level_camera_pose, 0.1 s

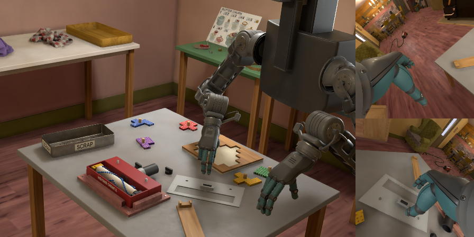R 167 849 1576, 1 100 -1, -29 0 -96, 73, tips 15 5 125, 24 92 126, 6 94 126, -10 40 66. L 303 684 1096, 0 100 0, 84 0 54, 96, tips 15 12 123, 21 -106 124, 4 -106 125, -13 -107 122. Base. Camera 947, 2 39 92, 100 -6 0
R542712644501600499471500404073t500500500i500500500m500500500r500500500 L576671524500600500584500554096t500500500i500500500m500500500r500500500 B500500500

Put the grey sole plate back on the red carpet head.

R542721644501600499471499404054t500512500i500491500m500488500
